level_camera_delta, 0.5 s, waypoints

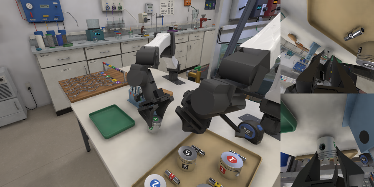R 40 358 450, 32 82 -48, 78 6 62, 51. L 144 321 381, -49 66 57, -53 29 -80, 36. Camera 398, -2 46 89, 100 5 0

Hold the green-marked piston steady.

R506498500513482538490 L500500500500500500500
